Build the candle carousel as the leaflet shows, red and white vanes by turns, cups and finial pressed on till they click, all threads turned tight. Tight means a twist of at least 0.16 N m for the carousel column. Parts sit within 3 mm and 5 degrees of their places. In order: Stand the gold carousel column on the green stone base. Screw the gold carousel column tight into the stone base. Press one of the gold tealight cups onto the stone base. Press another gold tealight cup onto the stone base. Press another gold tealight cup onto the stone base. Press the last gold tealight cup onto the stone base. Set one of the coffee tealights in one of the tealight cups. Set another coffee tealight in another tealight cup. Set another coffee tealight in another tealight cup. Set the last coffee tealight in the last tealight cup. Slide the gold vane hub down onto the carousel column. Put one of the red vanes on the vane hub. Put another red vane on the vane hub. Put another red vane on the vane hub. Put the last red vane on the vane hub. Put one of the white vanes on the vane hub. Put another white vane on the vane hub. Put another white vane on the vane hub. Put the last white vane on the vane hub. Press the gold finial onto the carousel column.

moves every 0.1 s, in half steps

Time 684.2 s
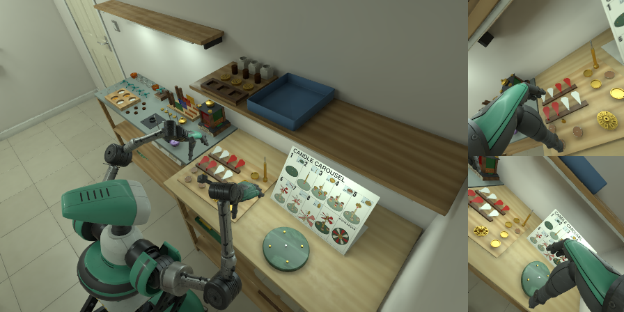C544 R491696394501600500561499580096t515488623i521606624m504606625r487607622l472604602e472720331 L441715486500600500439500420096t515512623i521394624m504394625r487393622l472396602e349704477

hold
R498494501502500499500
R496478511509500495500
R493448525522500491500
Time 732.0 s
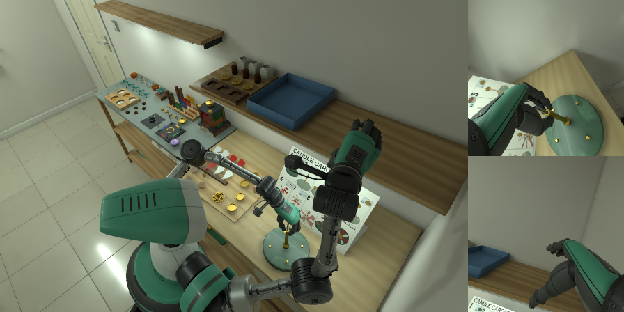C544 R556611371518563575558431544096t515488623i521606624m504606625r487607622l472604602e534682319 L532742390498600497411499546010t515467624i523441626m505442625r490457556l478458551e443684452

L499498498500404500500
L499498498500402500500
L500498500500400500500e517460426
L500500500500394500500m500500499e541510450
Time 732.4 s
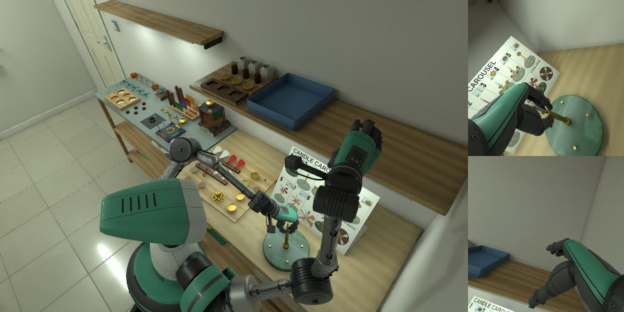C544 R556611371518563575558431544096t515488623i521606624m504606625r487607622l472604602e534682320 L532742390500600497403499477010t515467624i523441626m505442625r490457556l478458551e442667436

L502500499500392500500e560544463
L502500499500392500500e572568463
L500498500500400500500e569576463
L499500498501414502500e559578464
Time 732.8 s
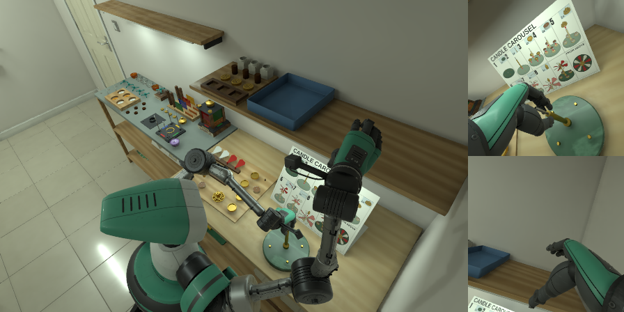C544 R556611371518564575558431544096t515488623i521606624m504606625r487607622l472604602e534682320 L532741391504600498446500416011t515468624i523442626m505442624r490457556l478458551e455679429

L499500498500440503500t501498500e542558469
Lt501497499
L497502500498492501500t501497499
hold
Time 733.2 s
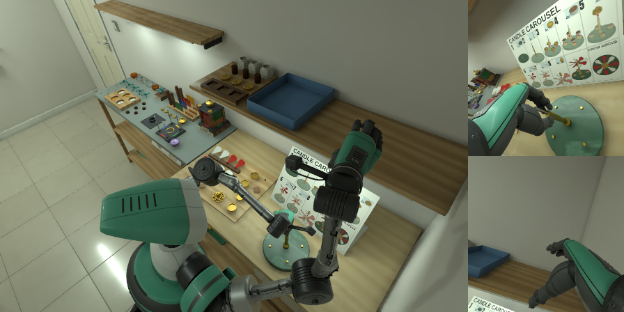C544 R557611371518563575558431544096t515488623i521606624m504606625r487607622l472604602e534682320 L532741390503600499470500405010t515467624i523442626m505442624r490457556l478458551e460686425

Lt501498499
L500500500500502500500t500501501i500506500m501502501r500503510l501503509
L500500500500504500500t499502501
L498500501500506500500i500506500m501503501
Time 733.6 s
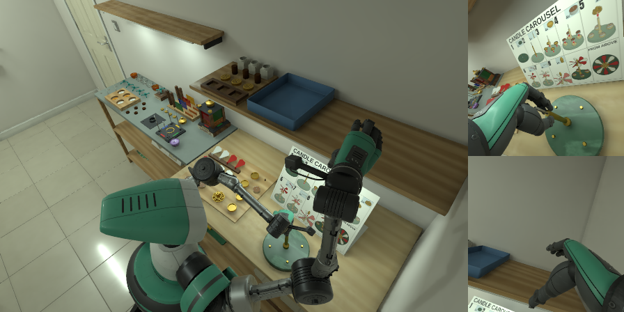C544 R557611371518563575558431544096t515488623i521606624m504606625r487607622l472604602e534682320 L532742390503600499469500405009t515468624i524445626m506443625r490460563l479461557e460686425

L498500501500506500500t500497500i500503499m500500499
L499500498500510500500t500491498i499505498m500502499r500500499l500499499e498506513
L499500498500518500500t501485495i498507496m499504497r500500497l500500497e500516521
L500500500500534500500t501485495i498508496m499506497l501500497
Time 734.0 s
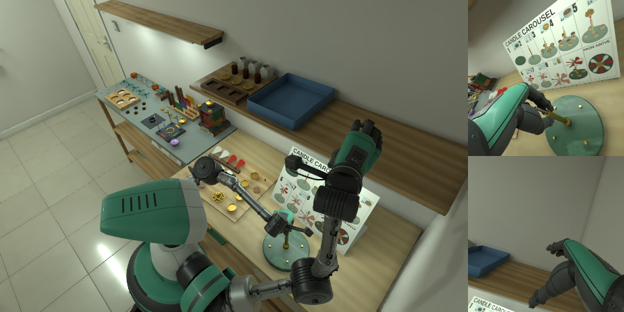C544 R557611371518563575558431544096t515488623i521606624m504606625r487607622l472604602e534682320 L532742390503600499461500408006t515466624i524446626m506444625r490460564l479461558e460687428

L498500501500554500500t501485495i497510496m500507497r500500497l501500497
L498498501500576500500t500489497i498508498m500505499r500500497
L498498501500594500500l500500498
L500500500500602500500t500487496i498509497m500505498r500500497l500500498
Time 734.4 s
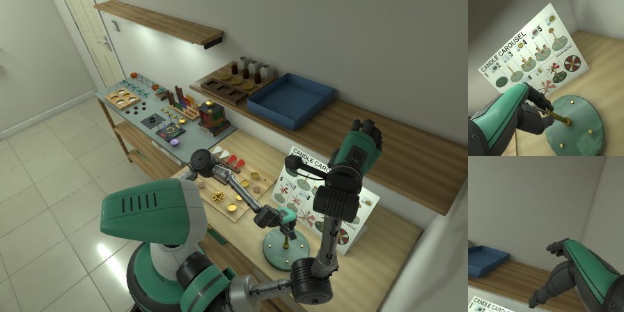C544 R556611371518563575558431544096t515488623i521606624m504606625r487607622l472604602e534682320 L532742390502600498420500440005t516466624i524446626m506445625r490460561l479461555e454689441

L500500500498606501500t500485495i498510496m500506497l500500498e458530574
L498500501498606501500t500484494r500499497l500499498
L498500501500606500500i497510496l500499498
L500502500500606500500r500499498
